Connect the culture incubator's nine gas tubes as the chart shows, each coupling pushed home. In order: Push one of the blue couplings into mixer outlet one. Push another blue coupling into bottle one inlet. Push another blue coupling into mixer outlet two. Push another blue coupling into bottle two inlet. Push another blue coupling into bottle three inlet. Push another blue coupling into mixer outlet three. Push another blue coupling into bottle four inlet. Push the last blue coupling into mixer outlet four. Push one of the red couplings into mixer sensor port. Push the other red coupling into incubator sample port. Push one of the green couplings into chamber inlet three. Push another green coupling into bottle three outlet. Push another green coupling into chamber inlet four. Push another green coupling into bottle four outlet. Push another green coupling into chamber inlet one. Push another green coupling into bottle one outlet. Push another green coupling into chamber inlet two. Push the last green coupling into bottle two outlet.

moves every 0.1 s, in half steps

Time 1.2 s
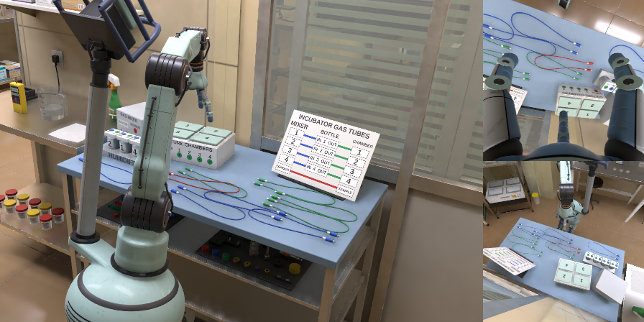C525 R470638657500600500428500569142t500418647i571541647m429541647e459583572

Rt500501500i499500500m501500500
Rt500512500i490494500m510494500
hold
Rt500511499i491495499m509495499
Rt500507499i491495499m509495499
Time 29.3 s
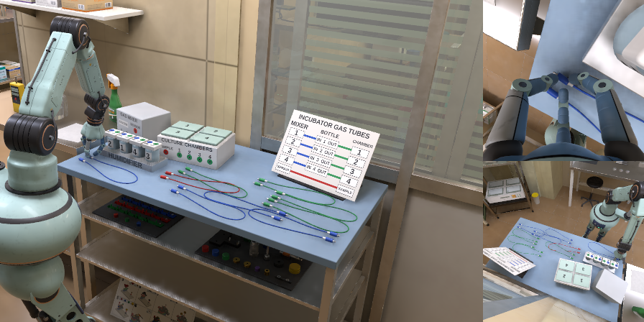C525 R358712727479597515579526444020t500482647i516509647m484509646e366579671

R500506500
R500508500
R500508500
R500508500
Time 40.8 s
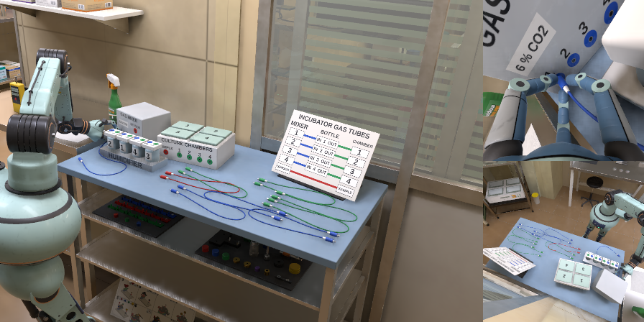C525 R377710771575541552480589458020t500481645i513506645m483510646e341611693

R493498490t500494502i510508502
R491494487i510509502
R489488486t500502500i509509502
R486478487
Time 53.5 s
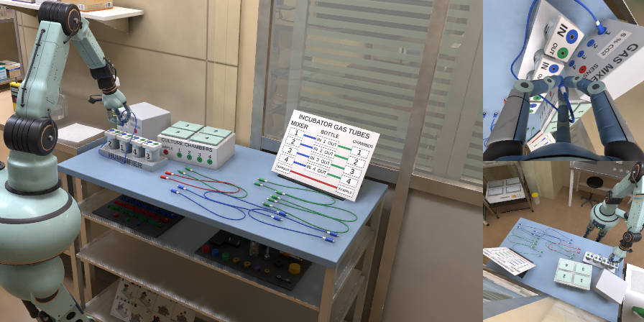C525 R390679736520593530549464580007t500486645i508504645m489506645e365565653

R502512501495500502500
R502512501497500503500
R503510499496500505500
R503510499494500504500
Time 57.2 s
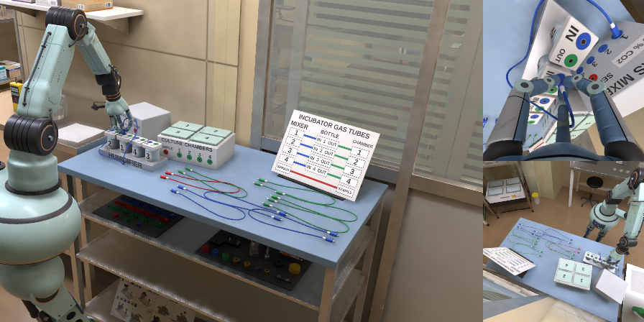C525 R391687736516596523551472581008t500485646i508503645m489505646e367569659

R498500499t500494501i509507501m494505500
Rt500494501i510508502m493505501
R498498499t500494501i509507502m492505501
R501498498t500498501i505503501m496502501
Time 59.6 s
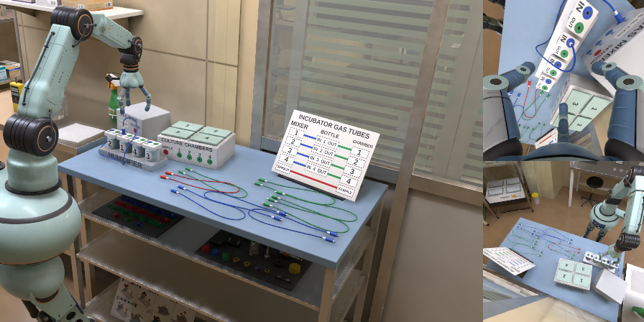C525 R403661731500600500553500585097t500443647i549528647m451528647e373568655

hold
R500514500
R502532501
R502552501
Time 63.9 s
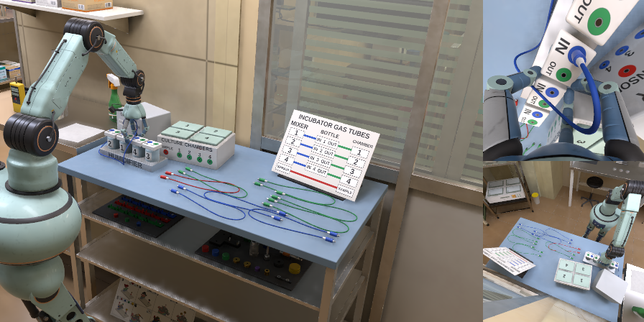C525 R404694731500600500553500585036t500455646i509515640m494515640e378579667

Rt500537487i488478490m514474486
R497496497t500535488i491477491m511474488
Ri491476490m510473487
R496498494
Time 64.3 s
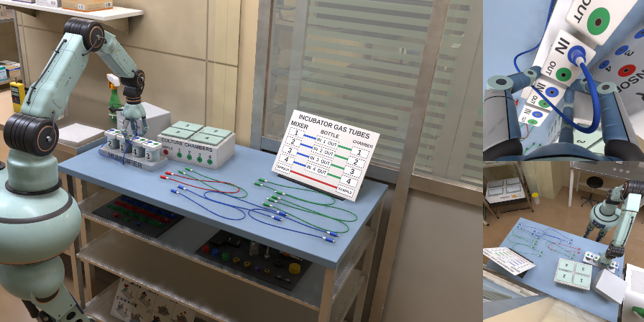C525 R404694731500600500553500585036t500455646i510515641m494515642e378579667

Ri492475490m509471487
Ri493475490m508471487
Ri494474490m507470487
hold
Ri496474491m505470488
hold
Rt500536487i498473491m504469488
Ri499473492m503468489
hold
Ri499472491m502469489
hold
R493498490
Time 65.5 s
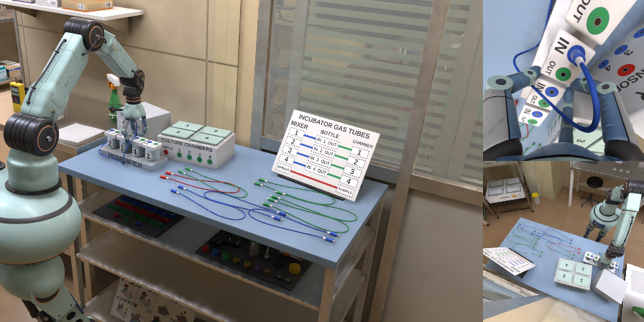C525 R404694731501600501553499585036t500455646i510514642m493514642e378579666

R491498487
R490498484
R487500481
R486500478
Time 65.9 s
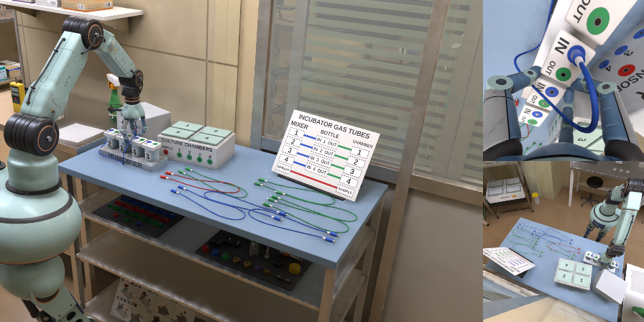C525 R404693730502600502553497585037t500455646i511515642m493515642e378577665

R486500478t500535488i481480483m520478480
R486502478
R484502477494500504500
R486500478i484477485m516475483
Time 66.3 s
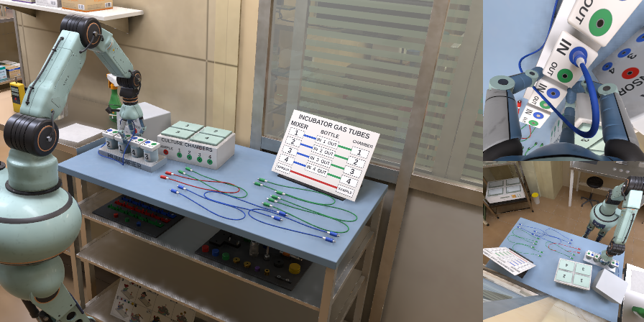C525 R402693728501600503553497585037t500458646i508518640m496518640e377576664

R487502481
R489502482
Ri484477486m517475483
hold
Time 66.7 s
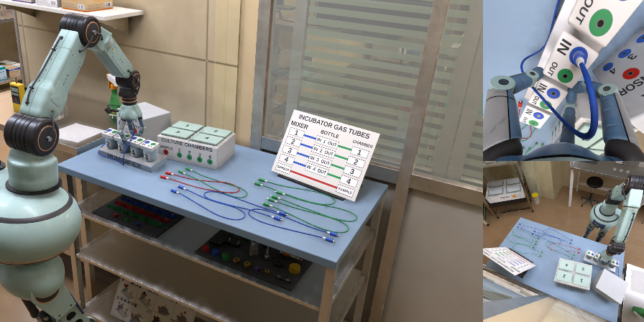C525 R402693727502600503553496585037t500459646i508519640m496518640e376575663

hold
R491502485
R490500484
R490498484
R490496484
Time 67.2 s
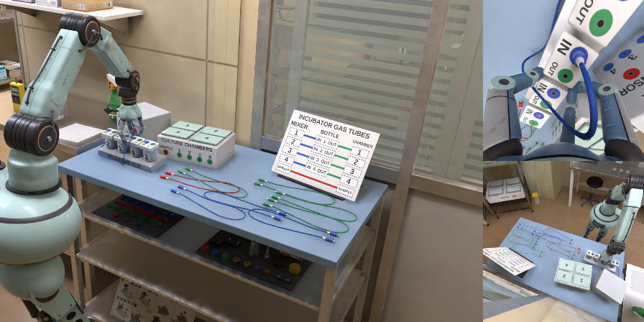C525 R401693727502600503553496585037t500459646i507519640m496518640e376574662

R490494484
hold
R494490493
hold
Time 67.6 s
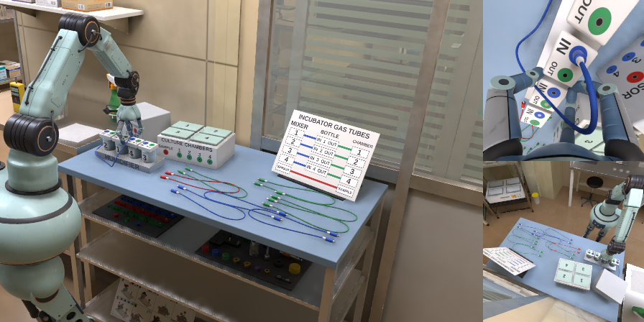C525 R400693725501600501553498585037t500459646i508518641m497518640e376574662

hold
hold
hold
hold
R494490489
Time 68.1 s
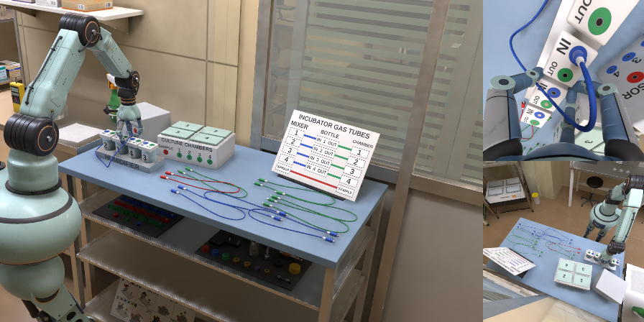C525 R400693725501600501553499585037t500459646i508518641m497518640e376575663

R492490483
R489490477
R485490471
R481490465
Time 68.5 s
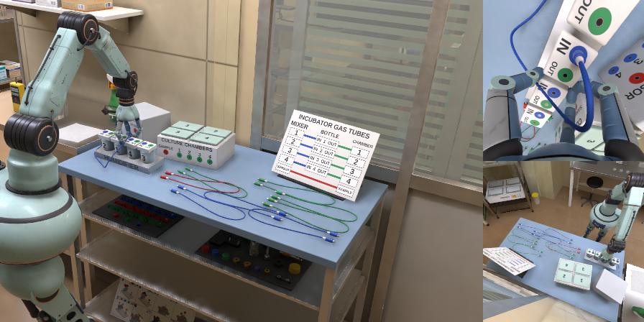C525 R399693723501600502553497585037t500459646i508519641m497518640e375572660

R479492460
R478494457
R479492455
R480492458t500534487i481475483m518473481
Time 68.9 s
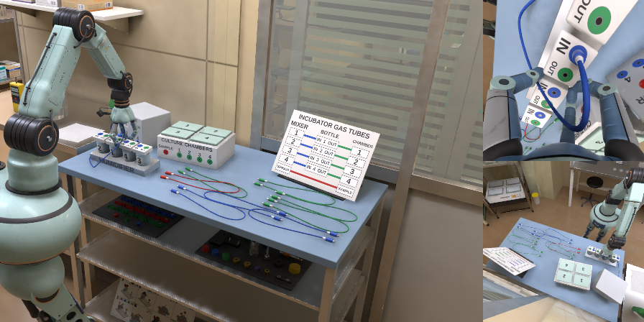C525 R395693716501600502553497585037t500459646i508518641m497518640e373569656

R484490462
R486490463
R489490462
R490490460
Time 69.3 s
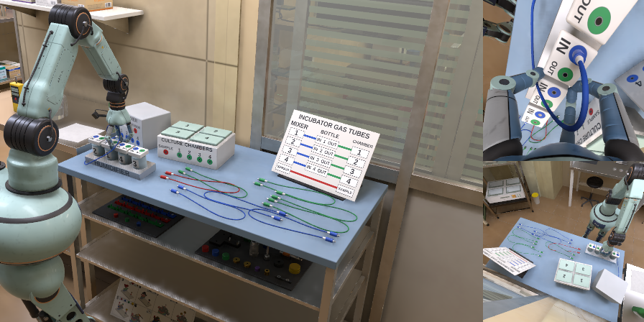C525 R393693709501600501553498585036t500459646i508518641m497518641e372566653

R492490459
R497490459
R500488461
R505488460
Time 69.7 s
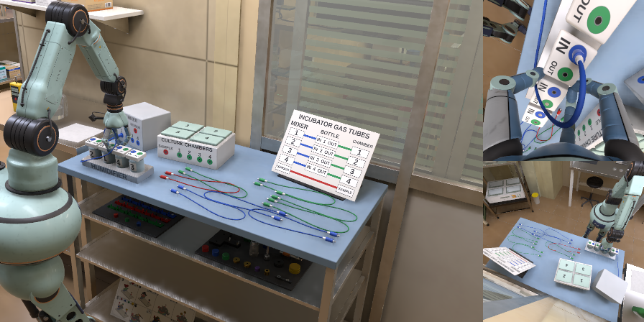C525 R392693701501600501553499585036t500459646i508518642m497518641e371564649

R510488463
R517488464t500535487i480475482m519473480
R520488465
R523488469
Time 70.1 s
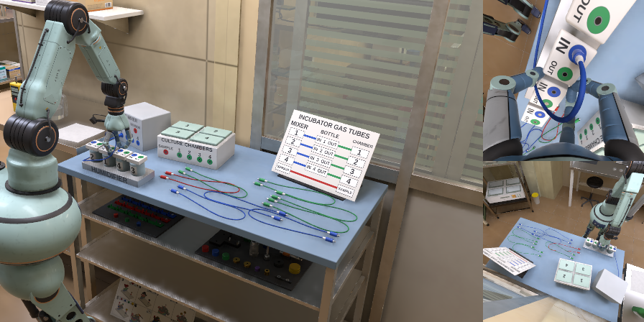C525 R395693695500600501553499585036t500459646i508517642m497517642e372562645

R525488470
R528488473
R529486476t500537486i479476480m520473478
R528486478
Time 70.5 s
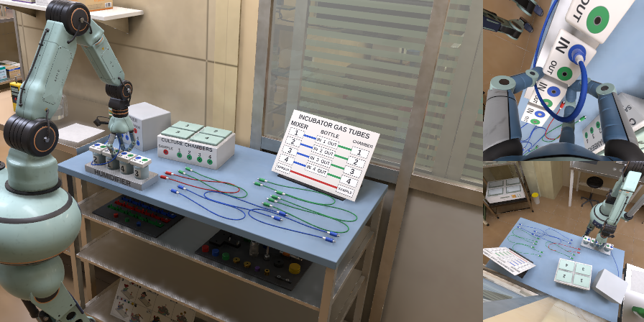C525 R400693689500600500554500584036t500458647i508517642m497517642e374562643

R526486481
R523486484
R521486488
R518486490
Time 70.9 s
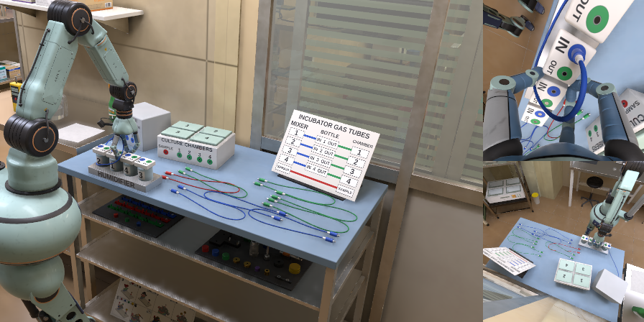C525 R404693687500600500554500584036t500458647i508517642m498517642e376562642

R514486493
R510490498
R505492503
R504494506
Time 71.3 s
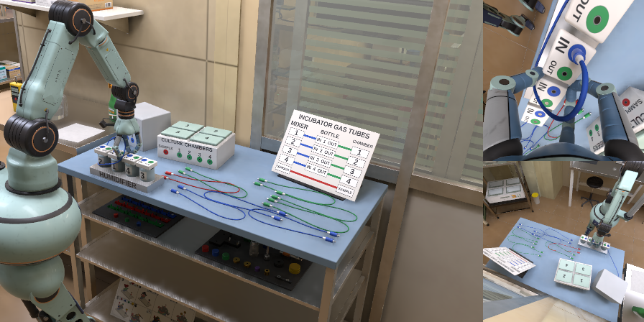C525 R406693686500600499554501584035t500458647i508517642m498517642e377562642

R504496506
hold
R503496503
hold
hold
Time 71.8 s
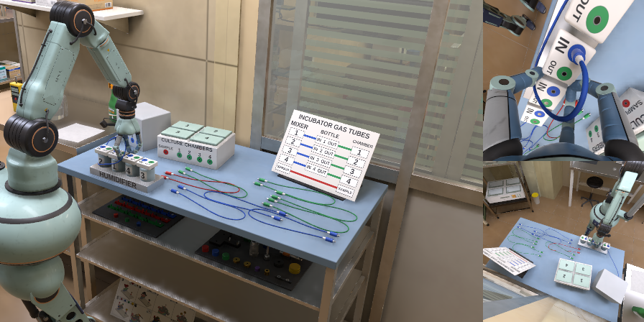C525 R406694687499600498553502585035t500458647i508516642m497516642e377563643

Rt500534488i480482483m519479481
R501498503t500518495i498493496m501490495
Rt500499500i522507504m475506504
Rt500492500i532513504m463512504
Rt500492500i536514503m458514503
Rt500494500i525506501m469507501
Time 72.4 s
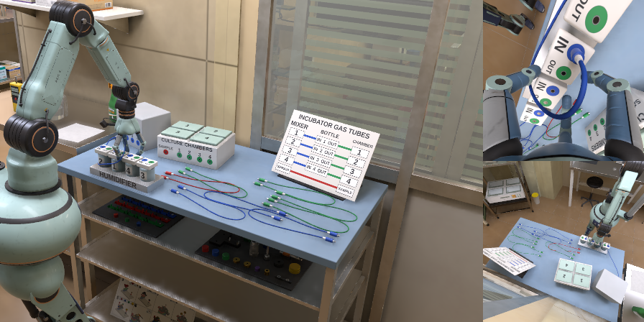C525 R406693687500600500553500585073t500451647i534526647m467525647e377562643

R500502500t500496500i510499500m488500500
Rt500499500m498497500
R500498500t500501500i498498500m503498500
R502496501t500502500
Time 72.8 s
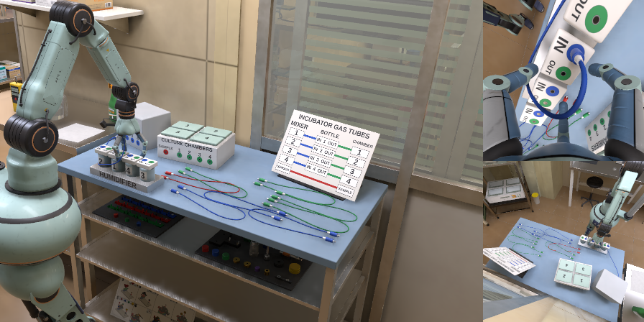C525 R406693687500600500553500585087t500448647i544526647m455526646e377562643

R500490500
R500480500
R500466500
R500454500
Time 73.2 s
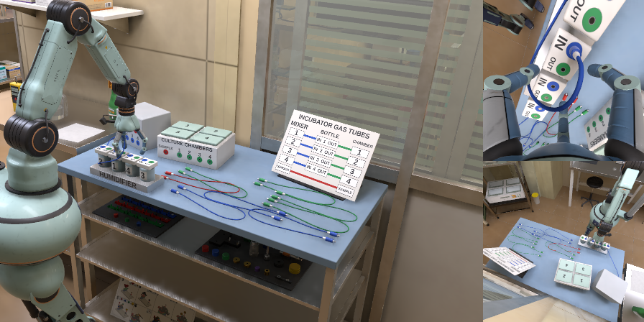C525 R406689687500600500553500585085t500450647i543525646m456525646e375561640

R499442497
R499434497
R500430500
R502438501499502502500t500506500i495497500m505497500
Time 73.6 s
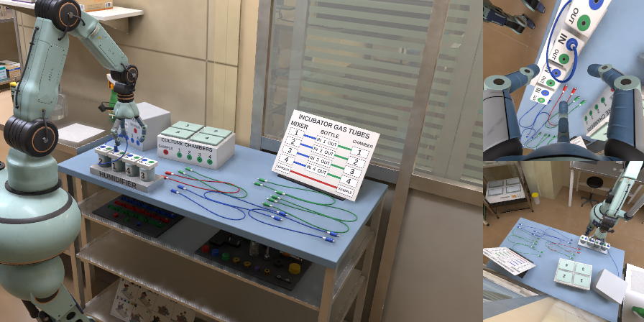C525 R406675687500600500553500585085t500450647i543525646m456525646e370556632

R513466501500512504500t500512500i490494500m511494500
R527498504501524507500t500512500i490494500
R539516502500534509500t500512500i490494500m510494500
R547522504502542510500t500512500i490494500m510494500
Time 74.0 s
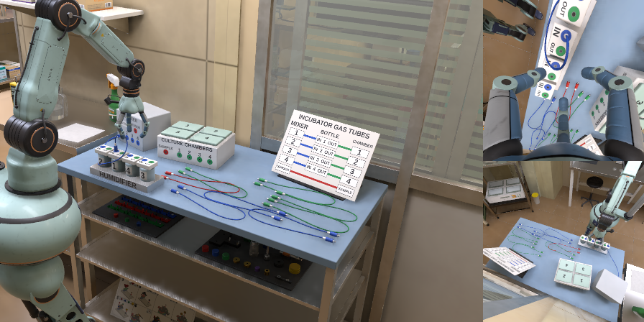C525 R411673687496600501566502575061t500463647i534519647m466520646e372557632

R556526504503548512500t500512500i490494500m510494500
R564530501502554514500t500512500i490494500m510494500
R568530500501556512500t500512500i490494500m510494500
R572532498502556510500t500505500i491495500m510495500
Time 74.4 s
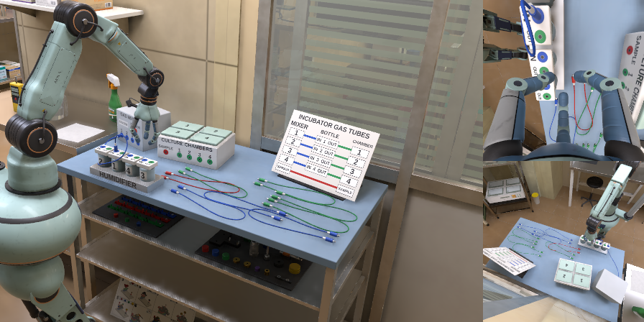C525 R424679688487599506589509545033t500477647i522513647m477513647e383562637

R574534492500556509500t500505500i495498500m504498500
R575536486499556506500t500502500i496498500m504498500
R576538478497556505500t500507498i494496497m506496497
R575540466496556505500t500501500i499499500m501499500
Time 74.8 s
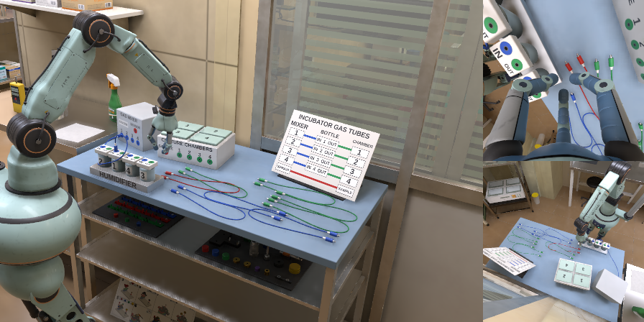C525 R440686685484598511599515504020t500483647i516509646m484509646e396570640

R573542452496556505500m501500500
R568544443496552505500i501501501
R557548443497546505500
R546550448497540507500t500499500
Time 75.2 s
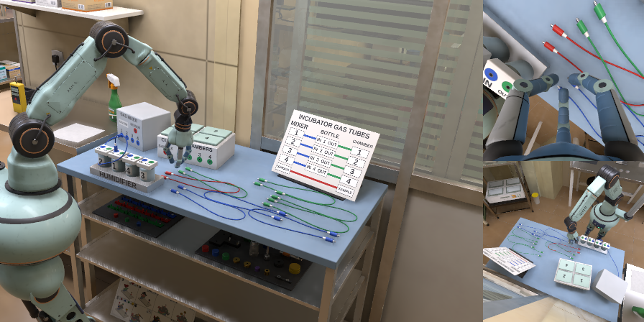C525 R455696674484598515592520465019t500483647i515509646m485509646e407576637

R534550459496532509500
R525548470498526510500
R515538481498518508500
R512526488497512505500
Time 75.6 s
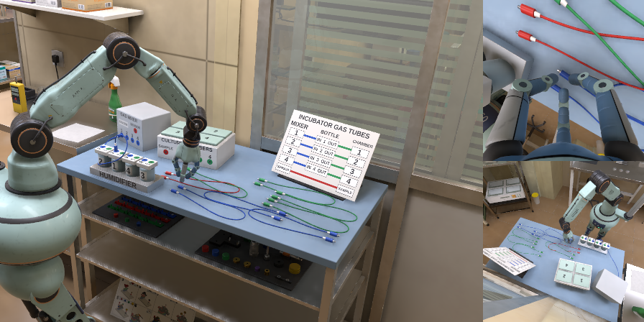C525 R460706667480597516581526447020t500482647i515509646m485509646e416584635

R505512494
R501504498500502500500
hold
hold
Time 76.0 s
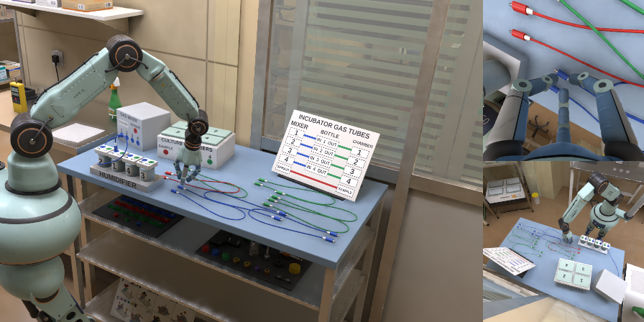C525 R461708666480597516579526445020t500482647i515509646m485509646e417585635

R500502500
R499506502500498500500
R497510501
R497512501498498499500
